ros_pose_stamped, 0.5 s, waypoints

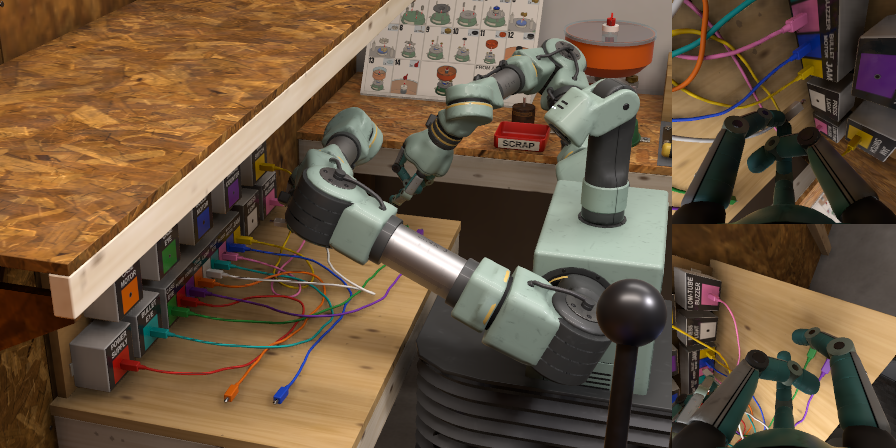R 412 -316 79, 57 -14 -81, -78 20 -59, 29, tips 0 28 103, 17 10 147, -17 10 147. L 556 -139 78, 55 -24 -80, 83 20 52, 13, tips 0 -28 100, 7 -3 143, -7 -4 143. Base. Camera -33 1433 846, 28 -86 -42, -95 -30 -1
right_pose: {position: {x: 0.4118, y: -0.3162, z: 0.0793}, orientation: {x: -0.583, y: 0.751, z: -0.245, w: 0.193}}
right_gripper: {position: 0.0285}
right_thumb: {thumb_x: 0.0000, thumb_y: 0.0282, thumb_z: 0.1026}
right_index: {index_x: 0.0170, index_y: 0.0096, index_z: 0.1469}
right_middle: {middle_x: -0.0166, middle_y: 0.0095, middle_z: 0.1466}
left_pose: {position: {x: 0.5558, y: -0.1391, z: 0.0783}, orientation: {x: 0.624, y: 0.714, z: 0.097, w: 0.303}}
left_gripper: {position: 0.0133}
left_thumb: {thumb_x: 0.0000, thumb_y: -0.0281, thumb_z: 0.1003}
left_index: {index_x: 0.0071, index_y: -0.0032, index_z: 0.1433}
left_middle: {middle_x: -0.0071, middle_y: -0.0037, middle_z: 0.1432}
base: {forward: 0.0000, left: 0.0000, turn_left: 0.000}

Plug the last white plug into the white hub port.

right_pose: {position: {x: 0.4065, y: -0.3245, z: 0.0745}, orientation: {x: -0.581, y: 0.754, z: -0.244, w: 0.188}}
right_thumb: {thumb_x: 0.0000, thumb_y: 0.0281, thumb_z: 0.1026}
right_index: {index_x: 0.0169, index_y: 0.0097, index_z: 0.1461}
right_middle: {middle_x: -0.0165, middle_y: 0.0095, middle_z: 0.1467}
left_pose: {position: {x: 0.6016, y: -0.2014, z: 0.0467}, orientation: {x: 0.608, y: 0.719, z: 0.062, w: 0.332}}
left_gripper: {position: 0.0000}
left_thumb: {thumb_x: 0.0000, thumb_y: -0.0280, thumb_z: 0.1004}
left_index: {index_x: -0.0030, index_y: -0.0005, index_z: 0.1373}
left_middle: {middle_x: 0.0022, middle_y: -0.0022, middle_z: 0.1382}
base: {forward: 0.0002, left: 0.0000, turn_left: 0.000}
